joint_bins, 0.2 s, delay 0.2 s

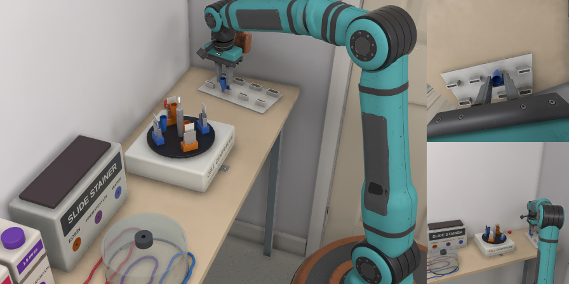R joints 42 9 99 -4 70 75, 562 -464 63, -3 -6 -100, 90 -43 0, 25. Camera 343 1014 943, 14 -79 -60, -99 -17 0

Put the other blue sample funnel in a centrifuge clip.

128 127 127 128 130 128 0
